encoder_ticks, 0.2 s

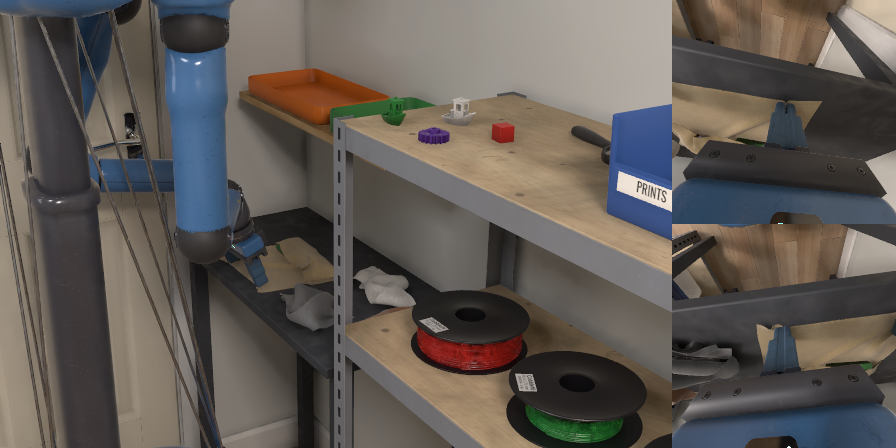R joints -60 -11 101 -17 -79 58, 301 33 17, 34 1 -94, -5 100 0, 0. L joints -11 -32 115 -4 -64 13, 304 187 17, 34 0 -94, -1 100 0, 2. Torso joints 723. Base. Camera -527 -1724 899, 47 81 -36, 86 -50 0
1371,1923,3196,1853,1147,2709,0,1922,1683,3362,1998,1323,2195,2,723,0,0,2048

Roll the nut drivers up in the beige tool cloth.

1370,1928,3186,1854,1152,2711,3,1918,1686,3359,1998,1322,2198,3,723,0,0,2048
